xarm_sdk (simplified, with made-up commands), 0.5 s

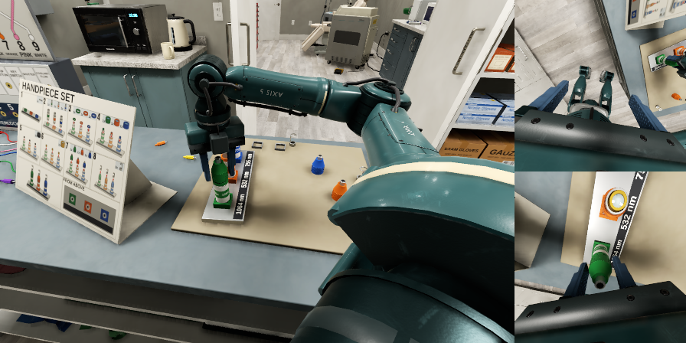R 438 -313 123, 0 1 -100, -44 -90 -1, 44. L 353 7 401, 0 0 -100, 0 -100 0, 110. Base. Head -47 38. Camera 88 -63 455, 54 -58 -62, -73 -68 0
right.set_servo_cartesian([438.3, -313.1, 123.2, -179.5, -0.1, -26.3])
right.set_gripper_position(339)
left.set_servo_cartesian([352.5, 7.1, 401.3, 180.0, 0.0, 0.0])
left.set_gripper_position(850)
base.move(0.0, 0.0, 0.0)
head.move(-47.0, 38.1)

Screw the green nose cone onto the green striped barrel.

right.set_servo_cartesian([438.1, -313.0, 123.0, -179.8, -0.4, 19.9])
left.set_servo_cartesian([352.5, 7.1, 401.2, 180.0, 0.0, 0.0])
base.move(0.1, 0.0, 0.0)
